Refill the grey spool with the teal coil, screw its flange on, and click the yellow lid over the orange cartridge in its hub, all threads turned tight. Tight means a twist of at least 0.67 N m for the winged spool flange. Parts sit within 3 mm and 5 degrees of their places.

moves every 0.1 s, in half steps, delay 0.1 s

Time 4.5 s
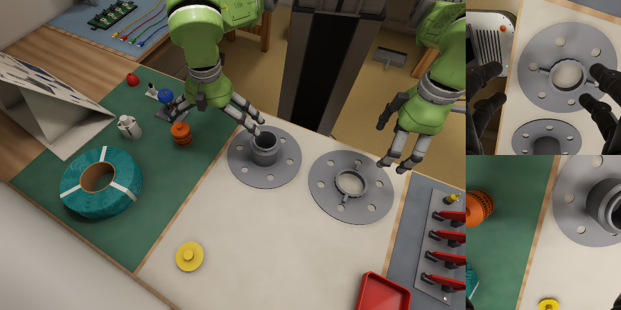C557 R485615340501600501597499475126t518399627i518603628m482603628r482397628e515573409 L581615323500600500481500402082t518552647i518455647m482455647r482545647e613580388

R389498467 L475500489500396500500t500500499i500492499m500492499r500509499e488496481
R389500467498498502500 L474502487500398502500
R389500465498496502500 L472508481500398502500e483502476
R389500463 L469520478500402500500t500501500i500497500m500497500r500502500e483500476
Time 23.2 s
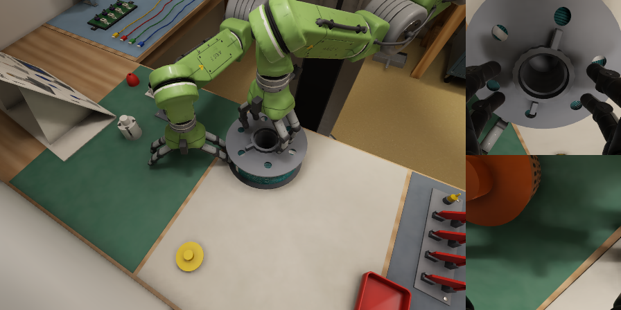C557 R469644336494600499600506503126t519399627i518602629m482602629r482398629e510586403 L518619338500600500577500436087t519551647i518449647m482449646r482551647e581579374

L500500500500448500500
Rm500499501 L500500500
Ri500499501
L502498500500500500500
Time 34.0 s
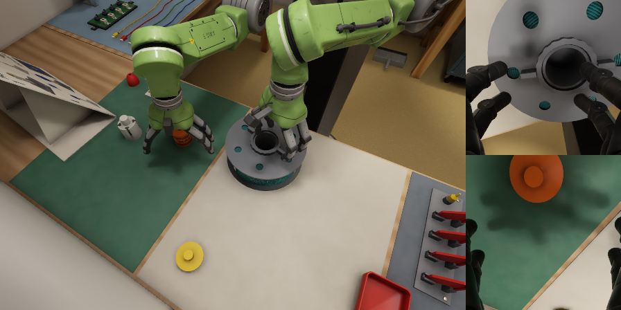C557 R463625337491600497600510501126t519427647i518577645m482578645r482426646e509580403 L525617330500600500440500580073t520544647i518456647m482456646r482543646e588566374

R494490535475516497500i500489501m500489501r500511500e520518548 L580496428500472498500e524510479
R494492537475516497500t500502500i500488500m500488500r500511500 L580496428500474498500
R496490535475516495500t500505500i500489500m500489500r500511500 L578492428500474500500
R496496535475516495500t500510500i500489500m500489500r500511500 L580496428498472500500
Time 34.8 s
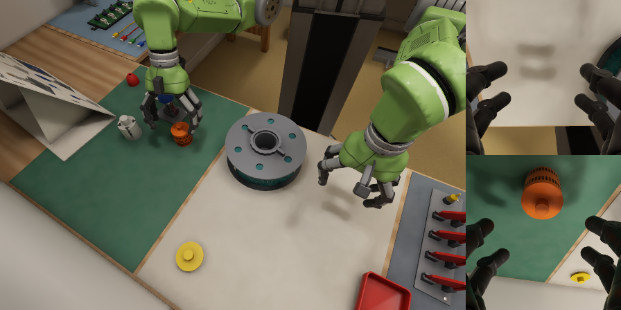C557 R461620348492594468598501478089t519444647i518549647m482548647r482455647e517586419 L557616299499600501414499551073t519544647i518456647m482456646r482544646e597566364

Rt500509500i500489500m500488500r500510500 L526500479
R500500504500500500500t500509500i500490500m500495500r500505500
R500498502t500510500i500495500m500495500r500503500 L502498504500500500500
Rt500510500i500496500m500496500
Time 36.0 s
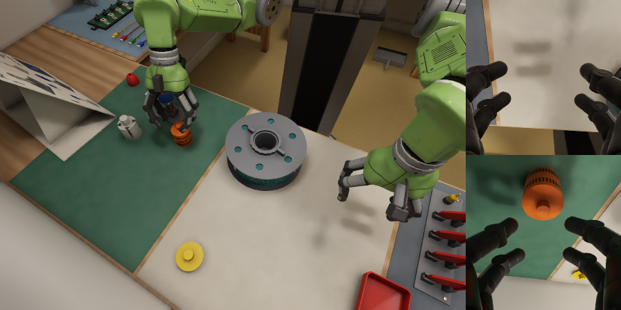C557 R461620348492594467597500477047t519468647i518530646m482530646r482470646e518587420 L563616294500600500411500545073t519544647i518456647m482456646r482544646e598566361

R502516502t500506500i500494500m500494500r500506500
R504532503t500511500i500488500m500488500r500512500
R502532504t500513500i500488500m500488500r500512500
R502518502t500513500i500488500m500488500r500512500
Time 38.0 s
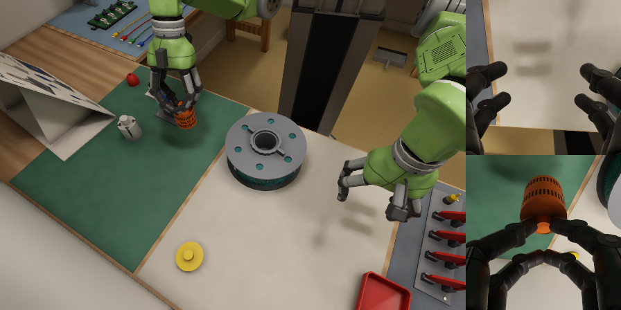C557 R470604346492594467597500477010t519488645i518513645m482505642r482495642e518582419 L563616294500600500411500545073t519544647i518456647m482456646r482544646e598566361

hold
Ri500476488
hold
hold
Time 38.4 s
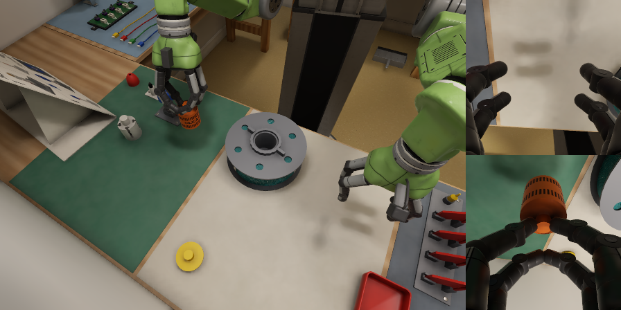C557 R470603346492594467597500477010t519488645i518513645m482505643r482495643e518582419 L563616294500600500411500545073t519544647i518456647m482456646r482544646e598566361

R506498499
R527496487t500516493i500477489m500486493r500514493
R547496472
R566498462t500515493i500478489m500487493r500513493
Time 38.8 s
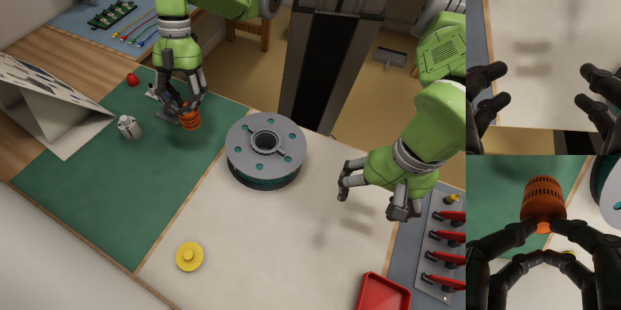C557 R472603345492594467597500477010t519488646i518513645m482505643r482495643e518582419 L563616294500600500411500545073t519544647i518456647m482456646r482544646e598566361

R576500461i500479491m500488494r500512494
R582500464t499514494i500480491m500489494r500511494
R585496470t499513494i500481491m500489495r500511495
R588498479m500490495r500510495
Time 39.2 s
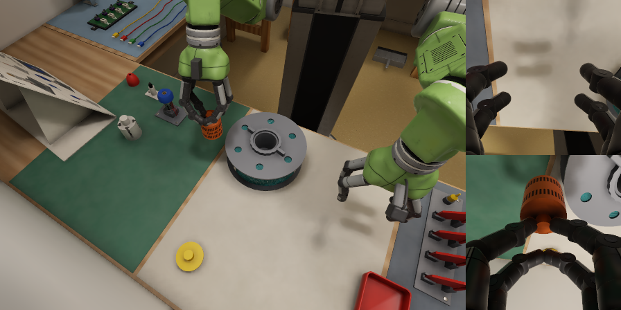C557 R486603336491594467597501477010t519488646i518514645m482506643r482495643e519583418 L563616294500600500411500545073t519544647i518456647m482456646r482544646e598566361

R591498487
R592498495i500482492
R589500499
R575506501
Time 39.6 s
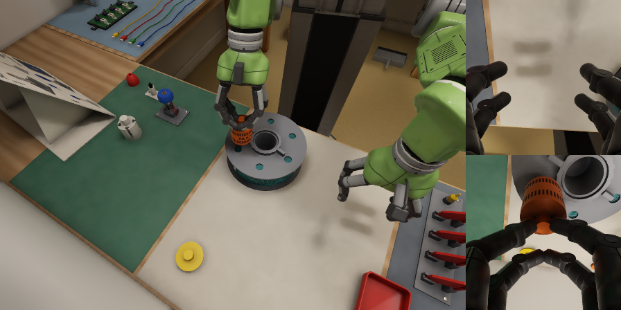C557 R505603333491594467597501477010t518487646i518514645m482506643r482495643e521584419 L563616294500600500411500545073t519544647i518456647m482456646r482544646e598566361

R557512501
R532508500m500491495r500509495
Rt501512495m500491496
hold
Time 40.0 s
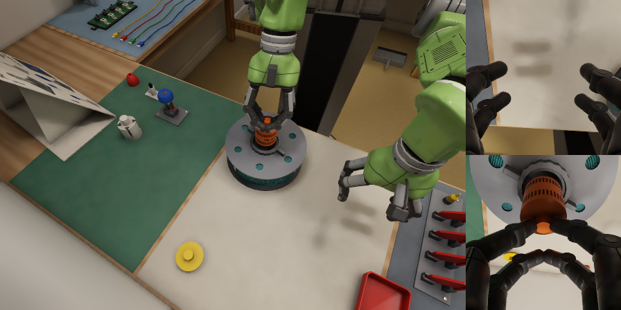C557 R517605333491594467597501477010t518487646i518514645m482506643r482494643e521586420 L563616294500600500411500545073t519544647i518456647m482456646r482544646e598566361

hold
hold
R500508502
R500518500
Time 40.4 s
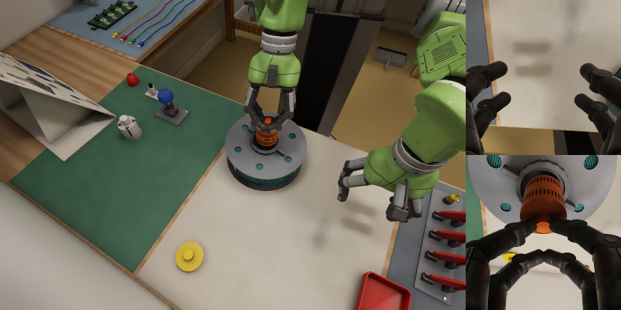C557 R517605333492594467597500477010t519487646i518513645m482506643r482494643e521586420 L563616294500600500411500545073t519544647i518456647m482456646r482544646e598566361

R500522500
R500524502
R500534504
R500546502
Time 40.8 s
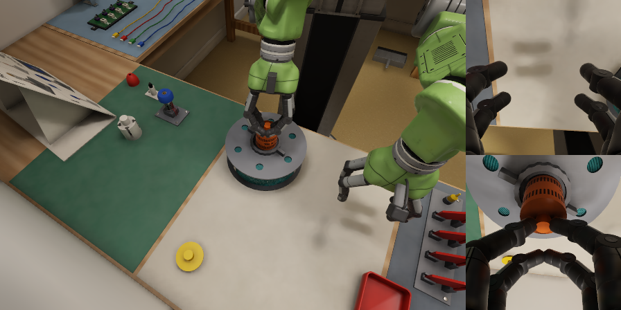C557 R517609332492594467597500477010t519487646i518513645m482506643r482494643e521588421 L563616294500600500411500545073t519544647i518456647m482456646r482544646e598566361

R500552502
R500552502
R500542502
R500528502
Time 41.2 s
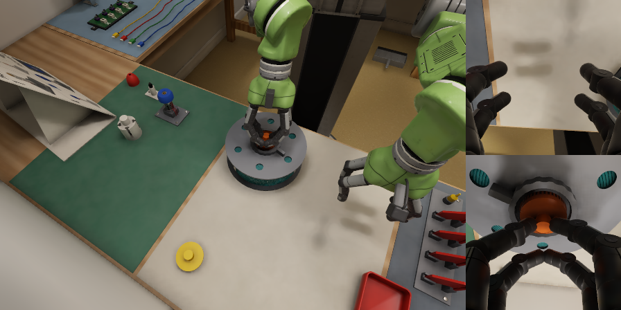C557 R516620333492594467597500477010t519487646i518513645m482506643r482494643e521592424 L563616294500600500411500545073t519544647i518456647m482456646r482544646e598566361

R500514502
Rr500509496
hold
hold
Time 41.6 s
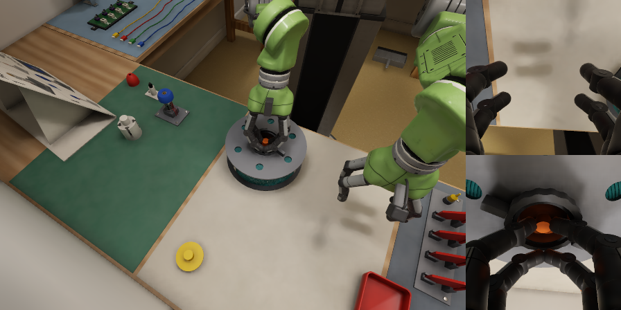C557 R516624332492594467597500477010t519487646i518513645m482506643r482494643e521593425 L563616294500600500411500545073t519544647i518456647m482456646r482544646e598566361

Rt500506498i500491497m500495498r500505498
R500500502t500499500i500499500m500500501r500501500
R502498502i500501500m500501500r500499500
R502490502t500499500i500502500m500502500r500498500
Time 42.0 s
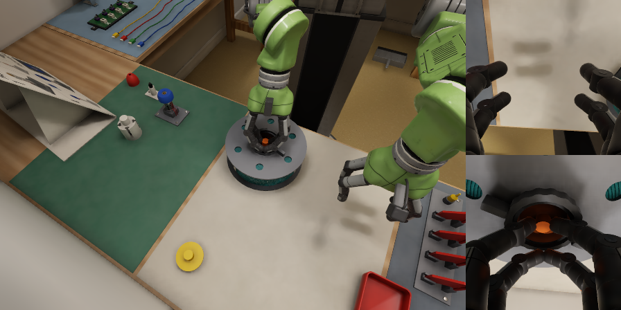C557 R516624332492594467597500477012t519486647i518514646m482506643r482494643e521593425 L563616294500600500411500545073t519544647i518456647m482456646r482544646e598566361

R502468502t500499499i500503499m500502499r500498499
R496446497t500498500i500503500m500503500r500498500
R478448470502504500500t500492500i500509501m500512502r500488502
R456466439504510498500t500486500i500514501m500519503r500481503
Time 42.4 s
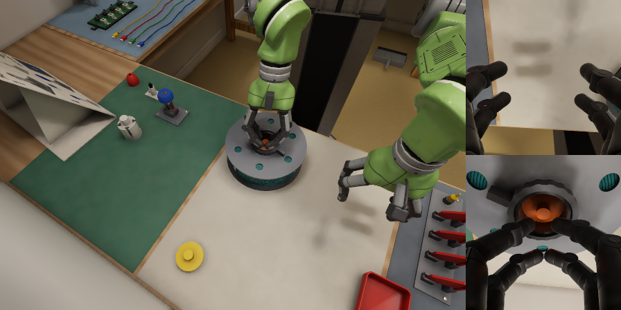C557 R516618332492594467597500477016t519484646i518516645m482509643r482492643e521592423 L563616294500600500411500545073t519544647i518456647m482456646r482544646e598566361

R440484417506512497500t500484500i500517501m500522503r500478503
R433494407506512497500i500511500r500483501
R430498406506514497500i500506500m500509501r500490501
R430498406506514497500m500504500
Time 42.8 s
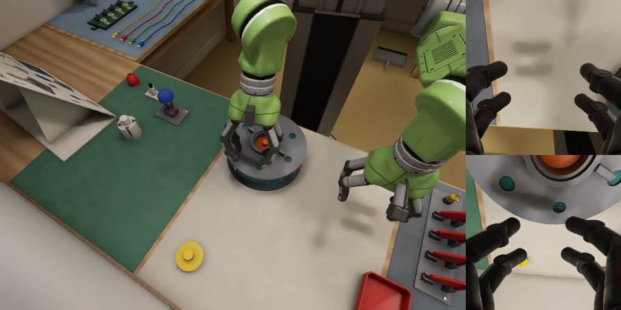C557 R505614317491595471595500470048t519468646i518532647m482530646r482471646e519588404 L563616294500600500411500545073t519544647i518456647m482456646r482544646e598566361

R433496407506514497500m500502500
R433496407504514500500
R432496405504514500500m500501500
R432500405504514500500
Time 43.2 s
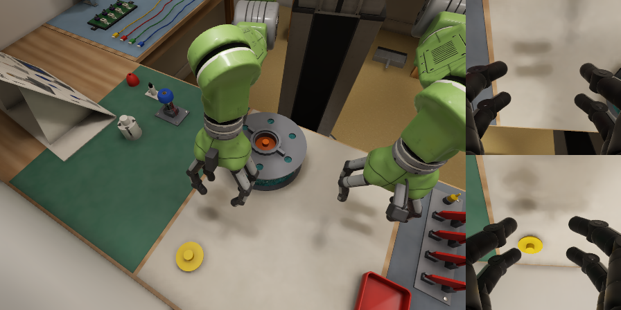C557 R491614297491597477592499461051t519466646i518534646m482533647r482467647e512581382 L563616294500600500411500545073t519544647i518456647m482456646r482544646e598566361

R433510409504514500500
R437524415502512500500
R450546432500508500500
R464566450500504500500
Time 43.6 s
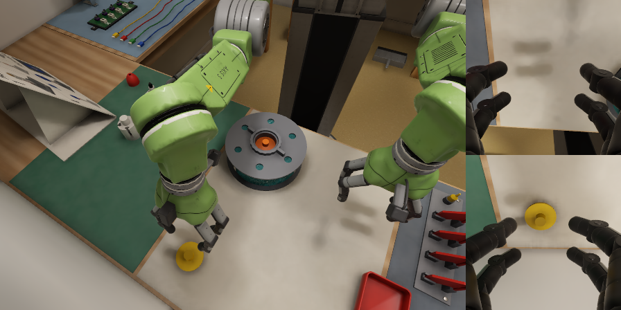C557 R477616278490598482588500452051t519466646i518534646m482534647r482467647e504569363 L563616294500600500411500545073t519544647i518456647m482456646r482544646e598566361

R478574470498502500500
R488562481
R497538494
R502514500
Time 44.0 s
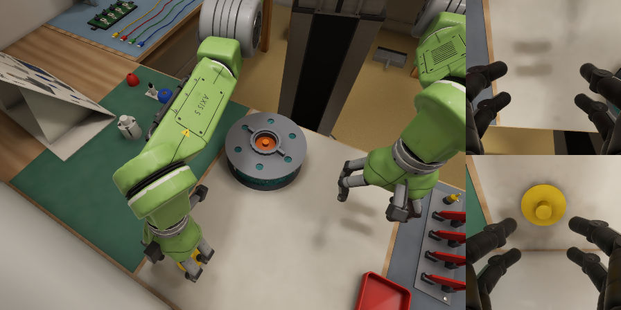C557 R471629270490598483587500451051t519466646i518534646m482534647r482467647e500564355 L563616294500600500411500545073t519544647i518456647m482456646r482544646e598566361

hold
hold
hold
hold
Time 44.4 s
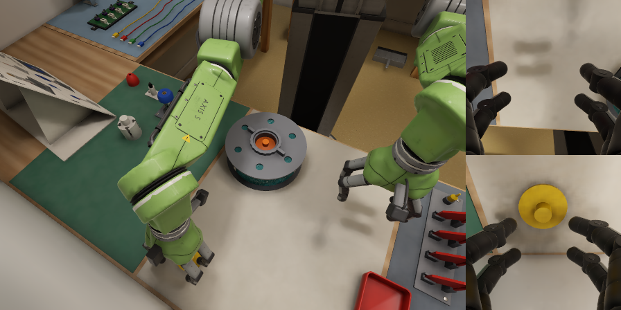C557 R471631270490598482587500451051t519466646i518534646m482534647r482467647e500564355 L563616294500600500411500545073t519544647i518456647m482456646r482544646e598566361

R500516502t499505500i500495500m500494500r500506500
R500532500t499511500i500489500m500489500r500511500
R500532500t500512500i500488500m500488500r500512500
R500518502t500512500i500488500m500488500r500512500
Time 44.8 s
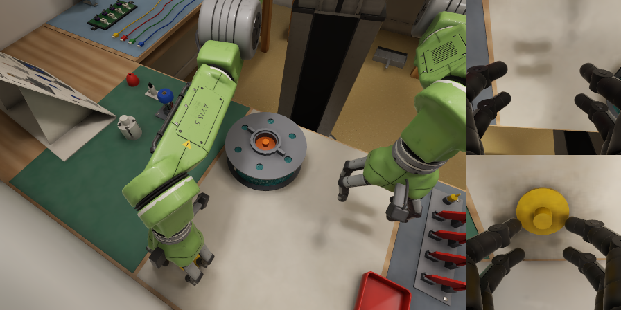C557 R471636269490598482587500451038t518473646i518527647m482527647r482473647e500564354 L563616294500600500411500545073t519544647i518456647m482456646r482544646e598566361

R500508504t500508500i500492500m500492500
Rt500507498i500489497m500489497r500511497
Rt500516493i500476490m500476489r500524489
R502498504t500520491i500472486m500472486r500528486
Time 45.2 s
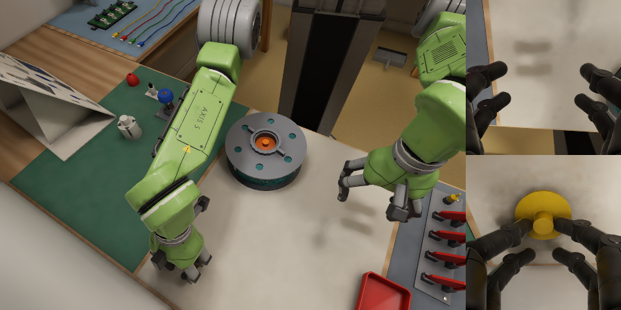C557 R471638269490598482587500451017t518484646i518516646m482515645r482485645e500563354 L563616294500600500411500545073t519544647i518456647m482456646r482544646e598566361

Ri500475488m500479490r500521490
Rt500519492i500475488
R502496504t500518492
R503494506m500485493r500515493
Rt500517493i500476489m500486493r500514493
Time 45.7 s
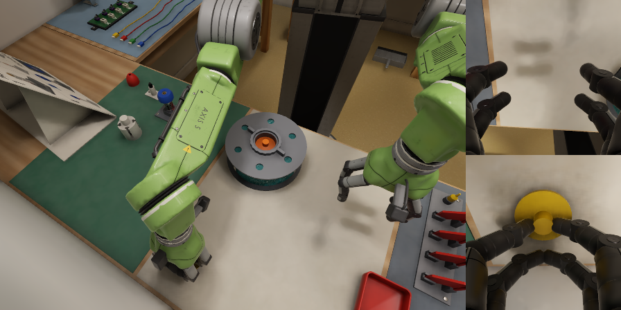C557 R471638269490598482587500451014t518485645i518515645m482505642r482495642e500564354 L563616294500600500411500545073t519544647i518456647m482456646r482544646e598566361

hold
Rt500515493i500478490m500487493r500513493
Rt500515493m500488494r500512494
R500488504t500514494i500480492m500490495r500510495
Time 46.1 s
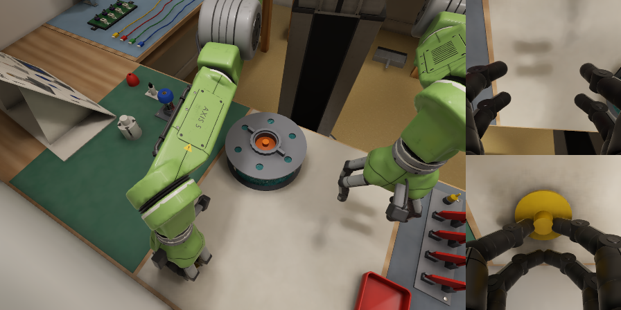C557 R471637270490598482587500451014t518485646i518515645m482506642r482495642e500564354 L563616294500600500411500545073t519544647i518456647m482456646r482544646e598566361

R500472504
R500450504t500513494
R502426504
R507412511
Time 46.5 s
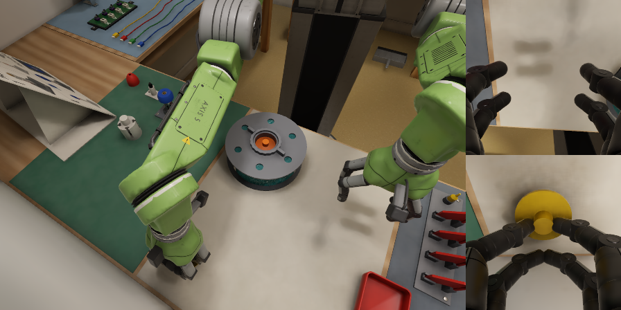C557 R471631270490598482587500451014t518485646i518515646m482506642r482495642e500564355 L563616294500600500411500545073t519544647i518456647m482456646r482544646e598566361

R519410528
R536432552498500502500
R553462574
R561490589498500502500
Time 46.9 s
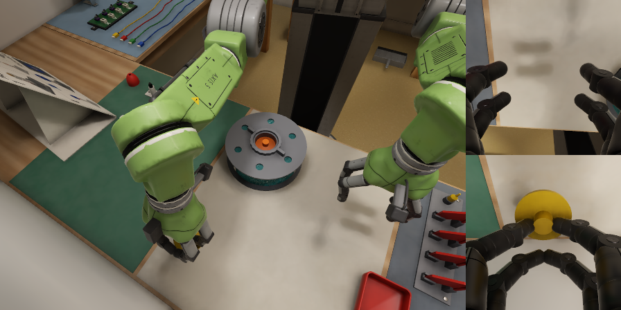C557 R476615276489597480587500451014t518485646i518515646m482506642r482495642e503567360 L563616294500600500411500545073t519544647i518456647m482456646r482544646e598566361

R565498593496500502500
R565502593
R565502593498500502500
R563502593498500502500
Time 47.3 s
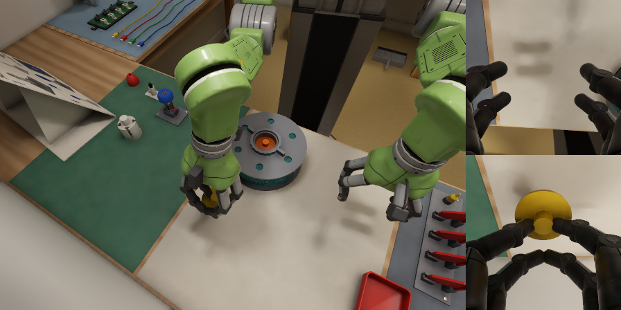C557 R489614295487597477587500451014t518485646i518515646m482506642r482495642e511580378 L563616294500600500411500545073t519544647i518456647m482456646r482544646e598566361

R565502593498500502500
R565502593498500502500
R565502593498500502500
R563502591496502500500
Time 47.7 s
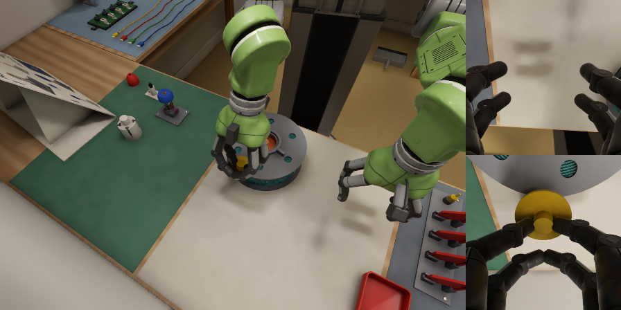C557 R502614313485595474587500451014t518485646i518515646m482506642r482495642e518587396 L563616294500600500411500545073t519544647i518456647m482456646r482544646e598566361

R563502591496502500500
R554506580498500502500
R542512562
R525512537
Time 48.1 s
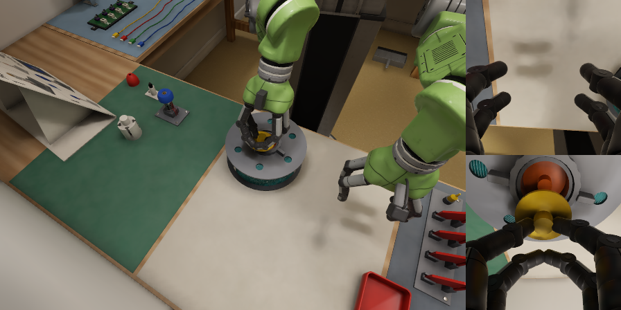C557 R513615330484594471587500450014t518485646i518515646m482506642r482495642e521591415 L563616294500600500411500545073t519544647i518456647m482456646r482544646e598566361

R512508517
hold
Re499482510
Re499482510
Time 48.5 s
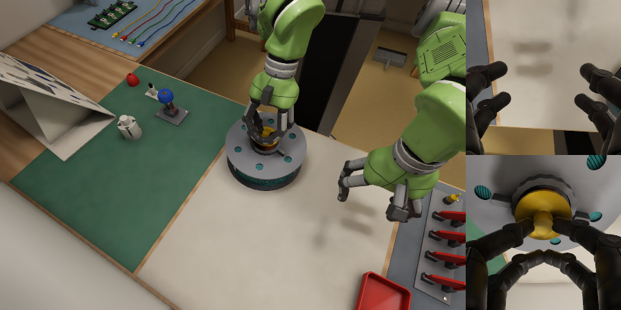C557 R515616333484595472587500450014t518485646i518515646m482506642r482495642e522592419 L563616294500600500411500545073t519544647i518456647m482456646r482544646e598566361

hold
hold
hold
hold
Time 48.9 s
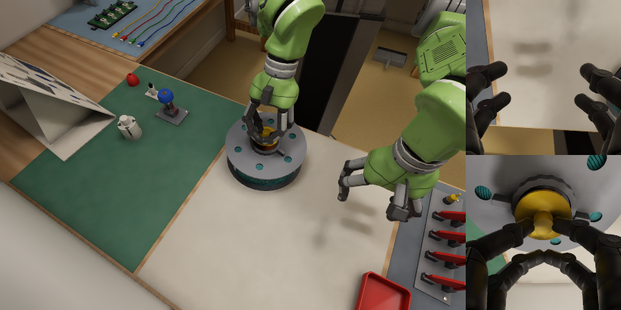C557 R515616333484595472587500450014t518485646i518515646m482506642r482495642e522590420 L563616294500600500411500545073t519544647i518456647m482456646r482544646e598566361

hold
R500502500
hold
R500500500
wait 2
R500506502
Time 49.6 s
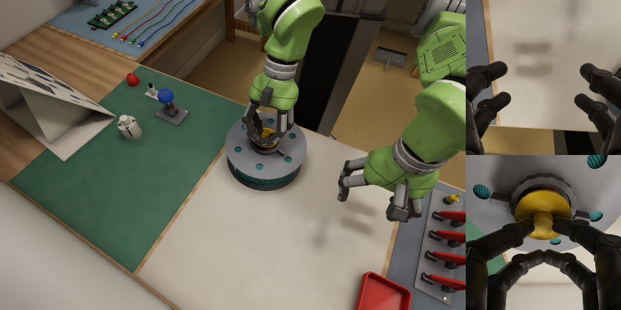C557 R515617333484595472587500450014t518485646i518515646m482506642r482495642e522590420 L563616294500600500411500545073t519544647i518456647m482456646r482544646e598566361

R500510500
R500510502
R502506504498500500500
R505504507
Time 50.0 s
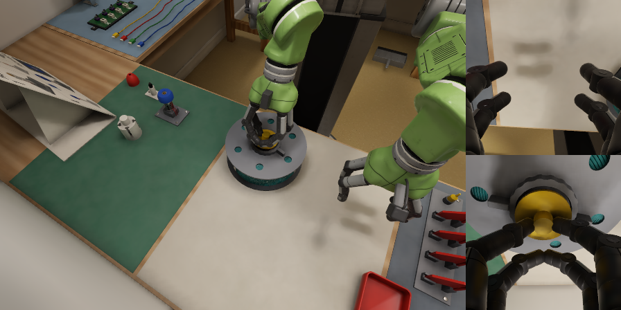C557 R515618333484595472587500450014t518485646i518515646m482506642r482495642e522591420 L563616294500600500411500545073t519544647i518456647m482456646r482544646e598566361

R505504509502500500500
R502506504511500495500
R498510498519500488500
R498512496517500490500
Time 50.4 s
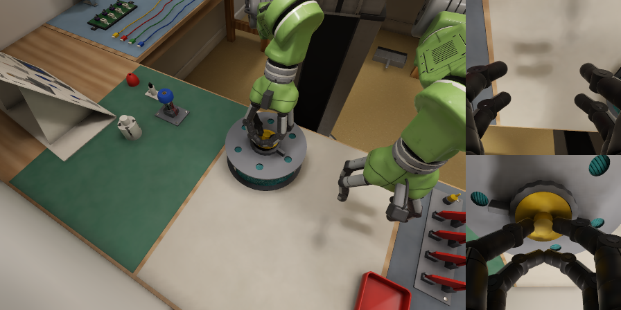C557 R516619333485595474587501450014t518485646i518515646m482506642r482495642e522591420 L563616294500600500411500545073t519544647i518456647m482456646r482544646e598566361

R498512498509500495500
R500514500
R498522500
R498528500t500516494i500478491m500488494r500512494
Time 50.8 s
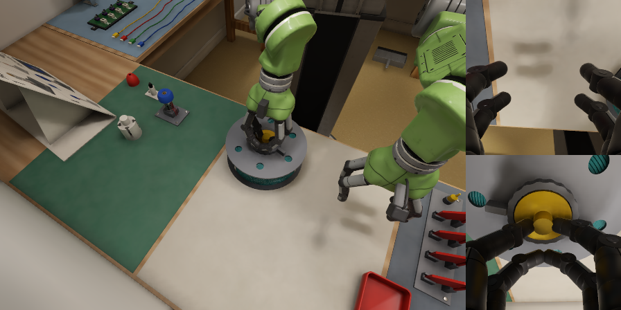C557 R515621332490598482587500450014t518485645i518515645m482506642r482495642e521589415 L563616294500600500411500545073t519544647i518456647m482456646r482544646e598566361

R498530500t500517493i500476489m500486493r500514493
R498532500t500520491i500473486m500483490r500517490
Ri500472486m500482490r500518490
Rt500521491i500471486m500481489r500519489
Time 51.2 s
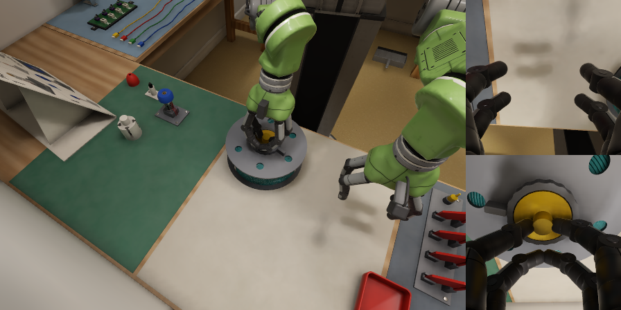C557 R515621332490598482587500450014t518485645i518515645m482506642r482495642e521589414 L563615294500600500411500545073t519544647i518456647m482456646r482544646e598566361

Rt500523489i500468483m500478487r500522487
R498528500t500524489i500467482m500477486r500523486
R498518502
R498506502
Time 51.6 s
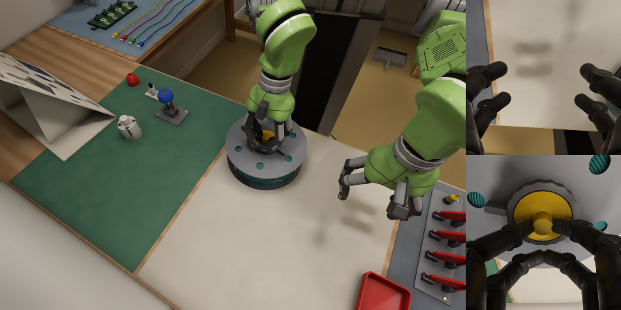C557 R515621332490598483587500450013t518485644i518515644m482505642r482495642e521589414 L563616294500600500411500545073t519544647i518456647m482456646r482544646e598566361

R500498500
R500490500
R500490502t500523489i500469483m500479487r500521487
Rt500521490i500470485m500480489r500520489
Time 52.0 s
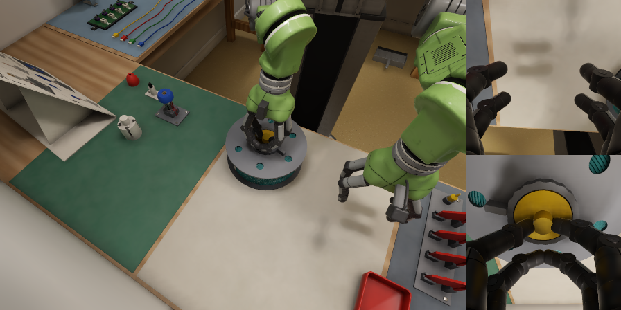C557 R515621332490598483587501450013t518486645i518515645m482505642r482495642e521589414 L563616293500600500411500545073t519544647i518456647m482456646r482544646e598566361

Rt500519491i500471486m500482490r500518490
Rt500518492i500473487m500484492r500516492
Rt500514494i500480491m500488494r500512494
R500498502t500505498i500493497m500496498r500504498
R500500502t500500499i500501500m500500499r500500499
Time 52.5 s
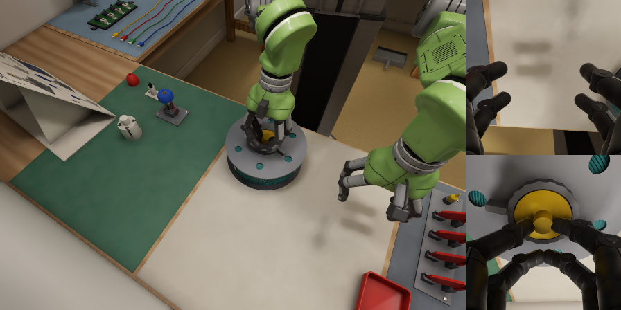C557 R515621332489598482587500450014t518485646i518515646m482506642r482495642e521589415 L563616294500600500411500545073t519544647i518456647m482456646r482544646e598566361

R500496502t500499500i500501500m500501500r500499500
R500488502t500499500i500501500m500501500r500499500
R500470502t500498500i500502500m500502500r500498500
R496454502t500494500i500506500m500508501r500492501
R478446505t500488500i500512500m500517503r500483503
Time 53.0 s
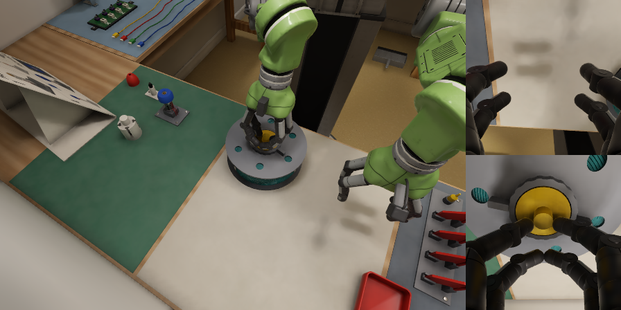C557 R515618332489598482587500450018t518483646i518517646m482508643r482493643e521588414 L563616294500600500411500545073t519544647i518456647m482456646r482544646e598566361

R455446507t500484500i500516500m500523503r500477503
R433454512t500484501i500516501m500523503r500477503
R421460511t500490500i500511500r500484501
R427472511t500495500r500491501e489472495 Le500502498
